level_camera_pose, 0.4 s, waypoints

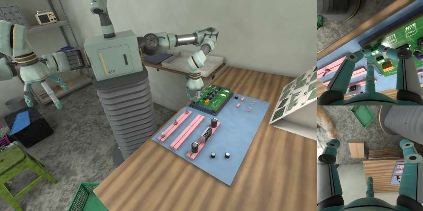R -469 306 531, 0 100 0, 96 0 28, 142, tips 0 -82 147, 71 41 147, -71 41 147. L 154 566 792, 0 100 -1, 65 1 76, 11, tips 0 29 146, 5 -2 147, -5 -2 147. Base. Camera 624, -7 59 80, 99 12 0
R383577383500600500596500528142t500500500i500500500m500500500 L538641448500600499565501576011t500500500i500500500m500500500 B500500500

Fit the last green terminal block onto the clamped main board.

L538643448500600500565500576025t500478491i471515475m529515475
